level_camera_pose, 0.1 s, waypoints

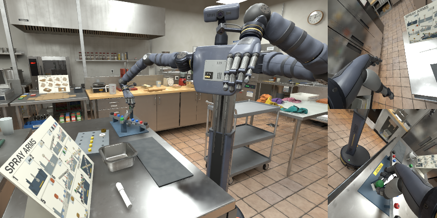R -270 364 1436, 0 100 0, 59 0 -81, 21, tips 15 27 125, 24 64 125, 6 63 126, -10 40 66, -21 39 60. L 205 64 517, 0 100 0, 60 0 80, 96, tips 15 12 123, 21 -106 124, 4 -106 125, -13 -107 122, -28 -104 102. Base. Camera 1392, 0 26 97, 100 -1 0
R433591609500600500559500419021t500500500i500500500m500500500r500500500l500500500 L551516379500600500560500580096t500500500i500500500m500500500r500500500l500500500 B500500500

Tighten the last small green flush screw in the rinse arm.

R433591609500600500512500401004t501511497i499497499m500495498r500500496l501501497
